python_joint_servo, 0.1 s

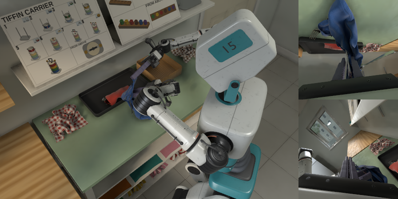R joints 102 57 -109 97 2 38 -43, 535 -78 1049, 23 96 -17, 58 -27 -77, 2. L joints 111 -9 -118 100 49 -82 123, 547 -70 930, 87 4 -50, -4 100 0, 23. Torso joints 290. Base. Camera 51 764 1942, 29 -61 -74, -90 -43 0
right.servo_j([1.774, 1.000, -1.910, 1.692, 0.042, 0.662, -0.755])
right.gripper.move(0.002)
left.servo_j([1.938, -0.150, -2.061, 1.739, 0.852, -1.427, 2.145])
left.gripper.move(0.023)
torso.move(0.290)
base.move(0.000, 0.000, 0.000)

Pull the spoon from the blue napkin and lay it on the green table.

right.gripper.move(0.000)
left.servo_j([1.935, -0.149, -2.063, 1.734, 0.849, -1.423, 2.142])
left.gripper.move(0.015)
